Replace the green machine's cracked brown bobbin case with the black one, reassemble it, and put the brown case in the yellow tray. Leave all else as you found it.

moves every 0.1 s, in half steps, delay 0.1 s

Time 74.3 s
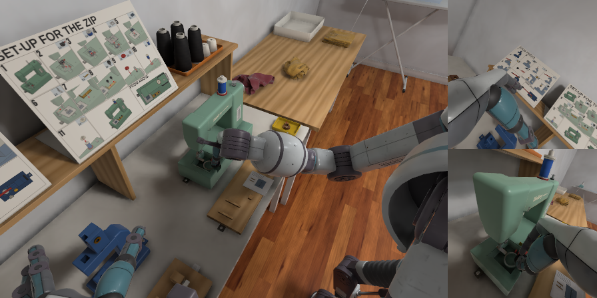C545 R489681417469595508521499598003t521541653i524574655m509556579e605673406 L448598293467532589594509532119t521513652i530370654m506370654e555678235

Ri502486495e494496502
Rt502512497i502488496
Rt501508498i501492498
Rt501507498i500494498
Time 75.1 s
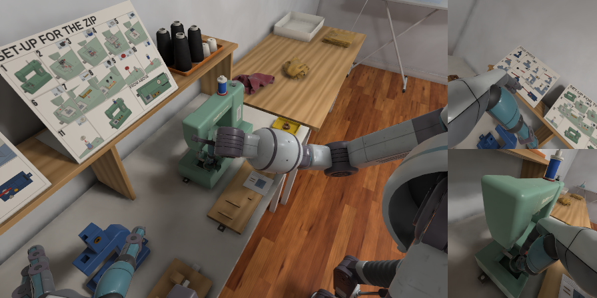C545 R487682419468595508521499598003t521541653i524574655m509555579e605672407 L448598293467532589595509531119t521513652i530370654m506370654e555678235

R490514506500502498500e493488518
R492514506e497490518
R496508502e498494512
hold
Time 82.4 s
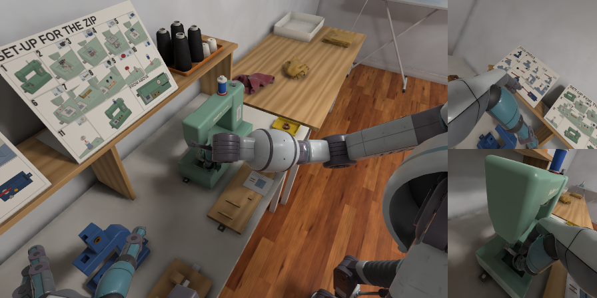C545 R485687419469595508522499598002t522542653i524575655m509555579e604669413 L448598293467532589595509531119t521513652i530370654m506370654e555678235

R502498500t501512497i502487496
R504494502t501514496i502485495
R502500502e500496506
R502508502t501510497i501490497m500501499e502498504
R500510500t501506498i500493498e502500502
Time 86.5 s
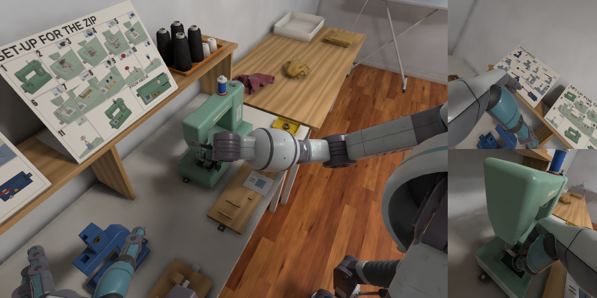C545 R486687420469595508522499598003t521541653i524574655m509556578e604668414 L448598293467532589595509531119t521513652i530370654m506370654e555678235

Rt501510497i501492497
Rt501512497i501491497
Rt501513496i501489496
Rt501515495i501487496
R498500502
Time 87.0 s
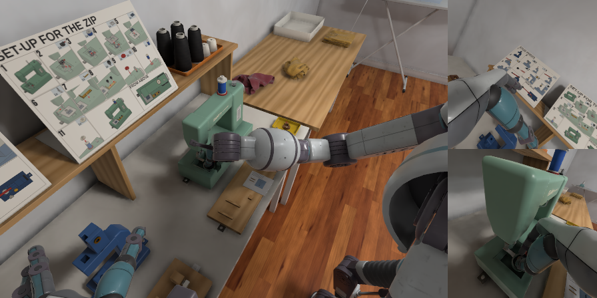C545 R486687420469595508522498598003t521540654i525573655m509556578e605668414 L448598293467532589595509531119t521513652i530370654m506370654e555678236

R494496502
R494502502
R498508502t502511497i501491497
R500510502t502507498i501495498
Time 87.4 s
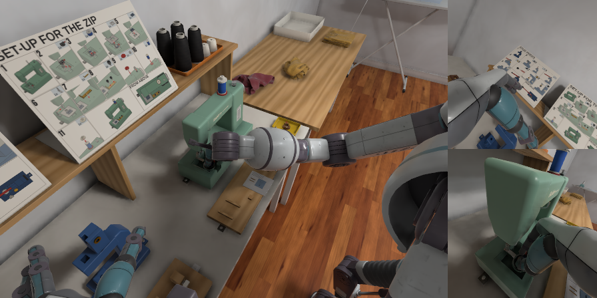C545 R485687420469595508522499598003t520541653i524573655m509556578e604668414 L448598293467532589595509531119t521513652i530370654m506370654e555678236

Rt502509498i501493498
Rt501511497i501492497
Rt501512497i501491497
Rt502513496m500499501
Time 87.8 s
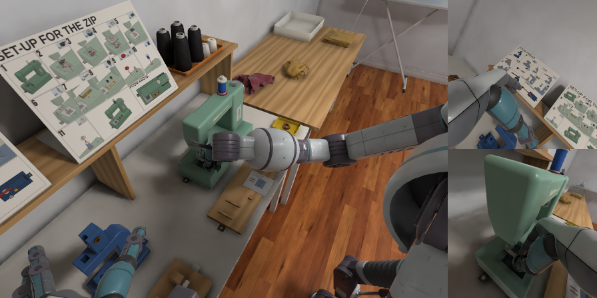C545 R485687420469595508522499598004t521540653i524572654m509556578e604668414 L448598293467532589595509531119t521513652i530370654m506370654e555678236

R500502500t502508498i501495499m500498503
R500500500t501499499i499505500m500499504
R498498500t501492500i499511500m499500511
Rt500491500i498512500m500500507
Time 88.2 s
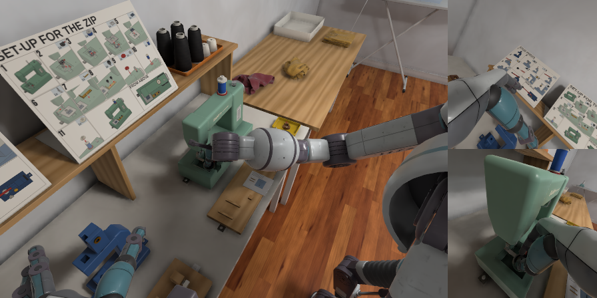C545 R485687420469595508522499598004t521540653i524574654m509555582e604668413 L448598293467532589595509531119t521513652i530370654m506370654e555678235

Rm500500503
Rt500498500i499503500m500500503
R500500500
Ri500499500
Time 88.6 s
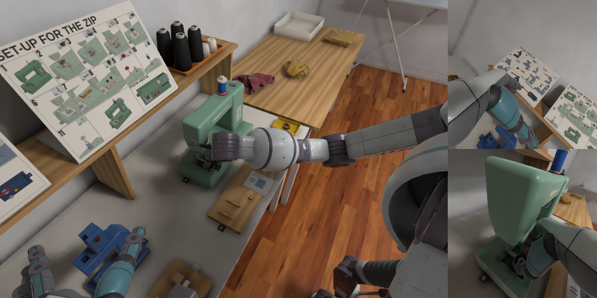C545 R485687420469595508522499598017t521532653i523585654m509554589e604668413 L448598293467532589595509531119t521513652i530370654m506370654e555678235

R500494500i500499500m500500503
R504486498
R518472489
R535464483500498500500e518504513
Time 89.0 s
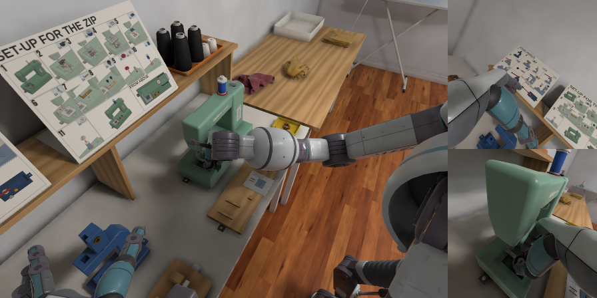C545 R486685420469595508522499598017t521532653i523584655m509554593e604668414 L448598293467532589595509531119t521513652i530370654m506370654e555678235

R553472480500486506500e551514528
R564488486500474510500
R566504490500466512500
R562506494500464512500
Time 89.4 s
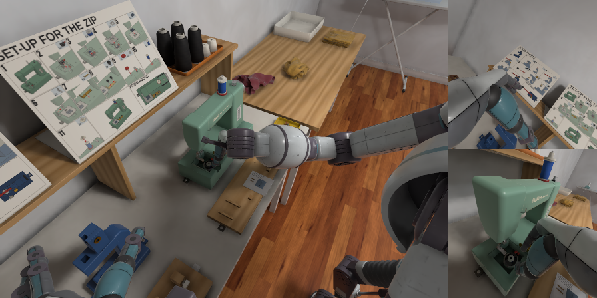C545 R498680416463593504507499600017t521532653i523584655m509554593e618672420 L448598293468532589595509531119t521513652i530370654m506370654e555678235

R558508494500462514500e612510548
R556508494500462514500e616502550
R556508494500462514500e616496548
R556508496500464514500e615490544
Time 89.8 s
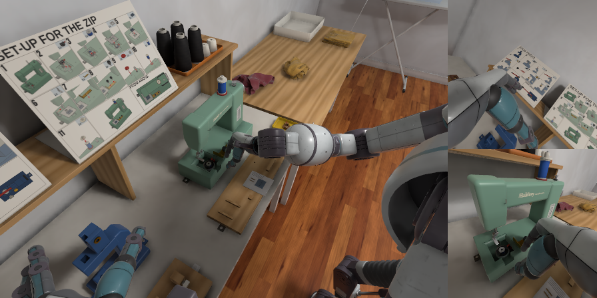C545 R507682414456590495484497599017t521532653i523584655m509554593e640673430 L448598293468532589595509531119t521513652i530370654m506370654e555678235

R550508496498468512500
R540506497498474510500
R522502497498484506500
hold
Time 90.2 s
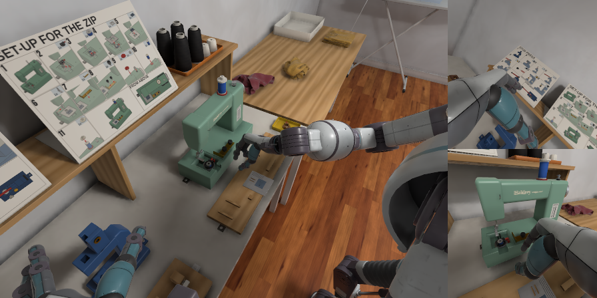C545 R517683413452587486465495593017t521532653i523584655m509554593e657670436 L448598293467532589595509531119t521513652i530370654m506370654e555678235

hold
hold
hold
hold
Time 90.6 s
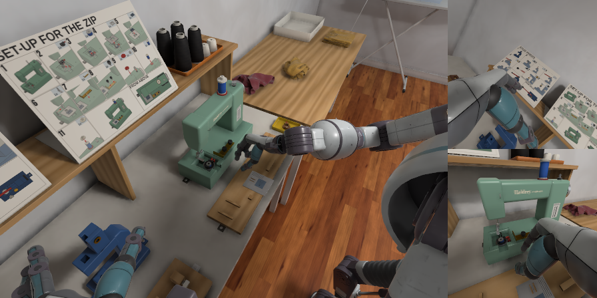C545 R517683413452586485463496593017t521532653i523584655m509554593e657670436 L448598293467532589595509531119t521513652i530370654m506370654e554678235

R486500500500508496500t500503500i500498500
R470500501500518492500t500505500i500496500
R454500501500526488500
R448500502500532486500t500501500i500499500e399510463
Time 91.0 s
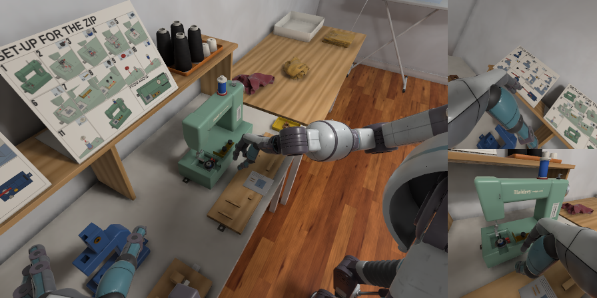C545 R512683413454588490473497596011t521536653i523581655m509554593e648672432 L448598293467532589594509532119t521513652i530370654m506370654e555678235

R444498502500534486500t501505499i501495499m500500498e389504462
R444496502500534486500t500499500i500501500m499500500
R444498502499534484500t500504499i500496499m500500499
R444496502499534484500t500498501i500501501m500500501
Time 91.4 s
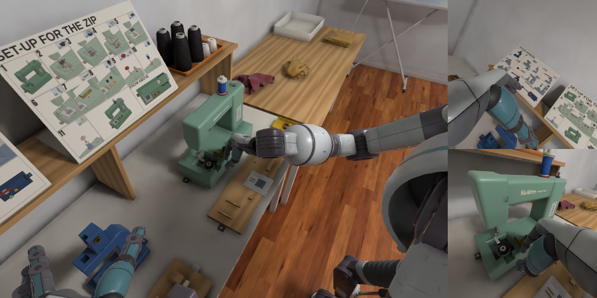C545 R500682415462593500499500600007t522539653i523579654m508554592e626673424 L448598293467532589594509532119t521513652i530370654m506370654e554678235

R440500504500532486500t500501500i500499500
R440506510502528488500t501506499i501494499m500500498
R448512514502518492500t500499500i499500500m500500501e433478478
R462514515i499502501m500500501
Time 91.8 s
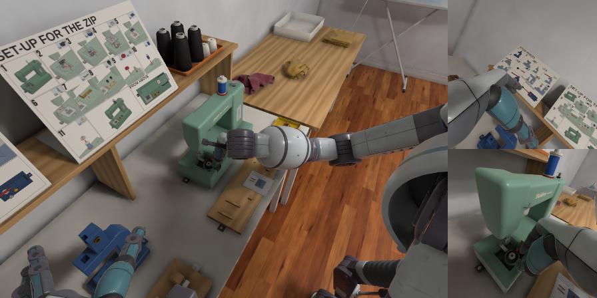C545 R490683417469595505515500599003t522541652i524576654m509554592e608669416 L448598293467532589594509532119t521513652i530370654m506370654e555678235

R480510513500502500500
hold
hold
hold
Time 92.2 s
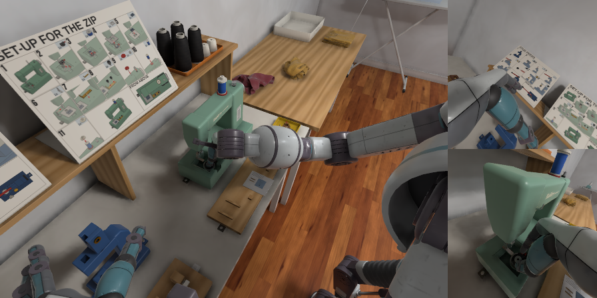C545 R487685418469595505516500599009t522537653i523579655m509554593e606668416 L448598293467532589595509531119t521513652i530370654m506370654e555678235

hold
hold
R494508504502496500500
R488516508502492500500
R490518508502492500500
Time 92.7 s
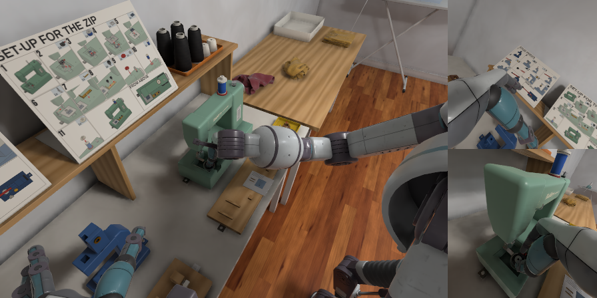C545 R486686419469595506514499599009t522537653i523579655m509554593e607668416 L448598293467532589595509531119t521513652i530370654m506370654e555678235

R496512504
R500508500500502500500
R500504498500508500500
R500502498500512500500
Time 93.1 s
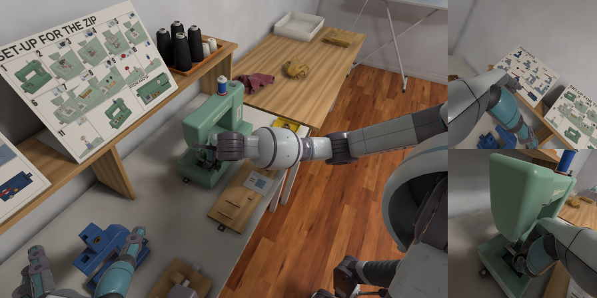C545 R486688420469595506513498599009t522537653i523579655m509554593e607669416 L448598293467532589595509531119t521513652i530370654m506370654e555678235

R500502498500514500500
R500502498500516500500
R500504498500516500500i500500499
R500504498500514500500
